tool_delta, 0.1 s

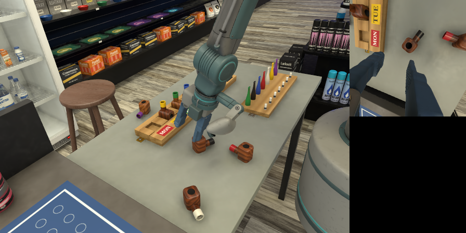R 24 463 597, -20 96 20, 71 28 -65, 55. Base. Camera 559, -4 55 84, 100 8 0

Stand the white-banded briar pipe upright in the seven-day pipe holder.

R483517495500507482500 B500500500
